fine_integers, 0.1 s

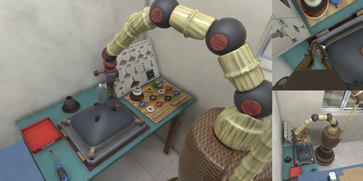R 722 -23 69, 0 0 -100, -81 58 0, 15. Base. Camera 81 609 834, 45 -63 -63, -79 -61 5
72243,-2331,6939,-14318,27935,-10,1475,0,0,0

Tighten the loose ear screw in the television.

71920,-2218,6874,-21331,22965,-97,1477,-8,4,4
